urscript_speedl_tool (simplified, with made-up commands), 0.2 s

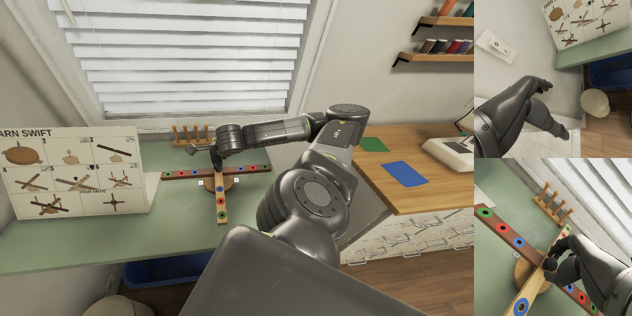R -57 464 445, -1 100 0, -31 0 95, 30, tips 15 24 124, 24 68 125, 6 68 126, -10 40 65, -21 39 59. L -482 344 -166, 0 100 0, 61 0 -79, 96, tips 15 12 123, 21 -106 124, 4 -106 125, -13 -107 122, -28 -104 102. Base. Head -62 43. Camera 1386, 2 69 72, 100 -4 0

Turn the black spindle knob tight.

right: speedl(in_tool([0.001, 0.003, -0.002, -0.03, -0.02, 1.93]), a=5)
right: rq_move(224)
right: set_thumb([0.008, 0.112, -0.031])
right: set_index([-0.005, -0.036, -0.010])
right: set_middle([0.001, -0.031, -0.018])
right: set_ring([0.000, -0.004, -0.013])
right: set_little([-0.003, 0.000, -0.006])
left: speedl(in_tool([0.000, -0.002, 0.001, 0.00, 0.00, 0.00]), a=5)
left: rq_move(0)
left: set_thumb([0.000, 0.000, 0.000])
left: set_index([0.000, 0.000, 0.000])
left: set_middle([0.000, 0.000, 0.000])
left: set_ring([0.000, 0.000, 0.000])
left: set_little([0.000, 0.000, 0.000])
set_base([0.000, 0.000, 0.00])
set_head([0.00, 0.00])
